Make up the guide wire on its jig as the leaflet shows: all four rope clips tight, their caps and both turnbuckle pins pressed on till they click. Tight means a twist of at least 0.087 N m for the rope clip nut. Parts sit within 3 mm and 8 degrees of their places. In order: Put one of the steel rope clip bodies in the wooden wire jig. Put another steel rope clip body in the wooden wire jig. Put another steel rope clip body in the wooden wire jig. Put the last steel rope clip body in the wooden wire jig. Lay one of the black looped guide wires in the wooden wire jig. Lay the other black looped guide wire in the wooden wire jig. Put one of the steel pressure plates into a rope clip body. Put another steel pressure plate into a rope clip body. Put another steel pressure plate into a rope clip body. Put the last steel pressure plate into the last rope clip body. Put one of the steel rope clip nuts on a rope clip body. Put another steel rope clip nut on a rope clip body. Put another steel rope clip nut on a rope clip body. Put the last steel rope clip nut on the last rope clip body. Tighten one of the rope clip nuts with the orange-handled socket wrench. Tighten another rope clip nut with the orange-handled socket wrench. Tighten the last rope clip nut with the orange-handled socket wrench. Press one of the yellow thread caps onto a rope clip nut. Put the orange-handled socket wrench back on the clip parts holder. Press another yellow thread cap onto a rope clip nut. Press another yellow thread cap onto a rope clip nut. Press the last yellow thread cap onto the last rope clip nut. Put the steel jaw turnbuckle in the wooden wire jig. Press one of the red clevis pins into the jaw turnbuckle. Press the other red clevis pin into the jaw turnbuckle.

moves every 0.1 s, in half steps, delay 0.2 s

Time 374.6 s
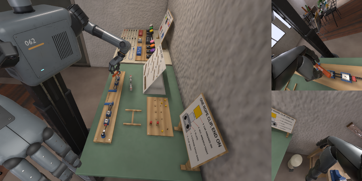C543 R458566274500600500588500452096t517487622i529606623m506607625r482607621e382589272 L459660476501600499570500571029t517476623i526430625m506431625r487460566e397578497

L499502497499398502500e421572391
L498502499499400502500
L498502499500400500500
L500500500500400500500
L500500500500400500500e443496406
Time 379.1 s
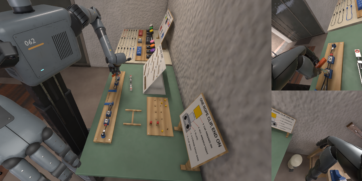C543 R458566274500600500588500452096t517487622i529606623m506607625r482607621e382589272 L460667476500600500567500426009t516467623i525440625m506444624r487458556e427566507

L500498500500486500500t500501500i500498500m500499500r500501500
L500500500500490500500t500501500i500498500m500498500
L500494500500490500500t500502500i500498500m500498500
L500472500500486500500t500505500i500495500m500493500r500500502
L497454501500476500500t501508500i501493500m500490500r500501505
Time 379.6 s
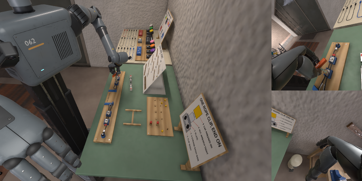C543 R458566274500600500588500452096t517487622i529606623m506607625r482607621e382589272 L460666476500600499579499438014t516470624i525438625m506441625r487458556e427565507

L498464499500446500500t501505500m500491500r500501507
L498488499500414500500r500502506
L500500500499400502500r500501505
L500502500497398501500
L501500498498398499500e429552469
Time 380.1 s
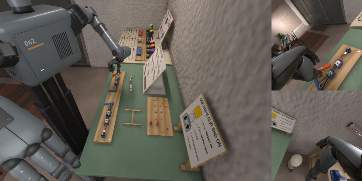C543 R458567273500600500588500452096t517487622i529606623m506607625r482607621e382589272 L459659476501600500599499484029t517476624i526431625m506431625r487460564e416569505

L498500499500398500500r500499501
L497500498499398502500
L498500499499398502500r500500501
L500500500500400500500e422542440
L502502501500400500500e416570407
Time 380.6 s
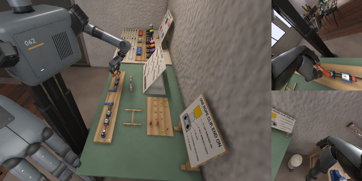C543 R458566274500600500588500452096t517487622i529606623m506607625r482607621e382589272 L460659476500600499576500565030t517476624i526431625m506430625r487460566e400578498

L501502498500400500500e421582381
L498502496500398500500e432562379
L497500498500398500500
L498500499500400500500
L499502502500400500500e442484417
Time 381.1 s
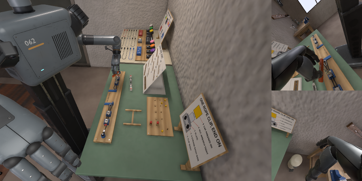C543 R458566274500600500588500452096t517487622i529606623m506607625r482607621e382589272 L460660476500600499491501600030t517476624i526431625m506430625r487460567e380594474

L501506503500404500500e443454449
L502524501500436500500e462456484
L500542500501472498500e487482498
L500534500501492498500
hold
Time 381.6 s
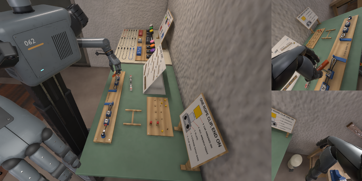C543 R458566273500600500588500452096t517487622i529606623m506607625r482607621e382589272 L460663476500600499418501558030t517476624i526431625m506430625r487460567e366589457

hold
hold
hold
hold
Lt500495500i499506500m500505500
